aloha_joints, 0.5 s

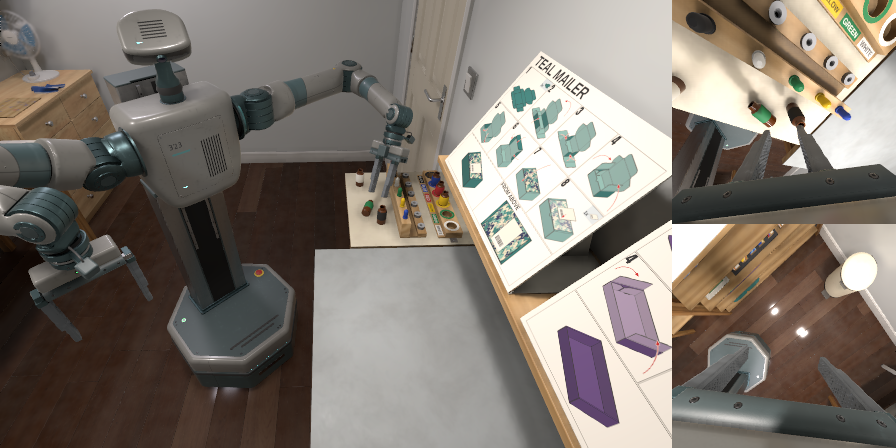R joints -25 120 31 127 -66 76 -132, 436 -372 235, 0 0 -100, 0 -100 0, 128. L joints 90 96 -95 117 111 -70 104, 419 469 106, 13 -44 -89, 99 1 14, 48. Torso joints 648. Base. Camera 1061 -334 856, -55 51 -66, 68 73 0
[1.578, 1.679, -1.654, 2.034, 1.938, -1.224, 1.816, 0.37, -0.431, 2.101, 0.545, 2.213, -1.149, 1.331, -2.296, 1.00, 0.648, 0.000, 0.000, 0.000]

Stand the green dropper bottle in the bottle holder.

[1.551, 1.844, -1.816, 2.074, 2.081, -0.934, 1.871, 0.37, -0.430, 2.102, 0.546, 2.212, -1.147, 1.332, -2.297, 1.00, 0.647, 0.000, 0.000, 0.000]
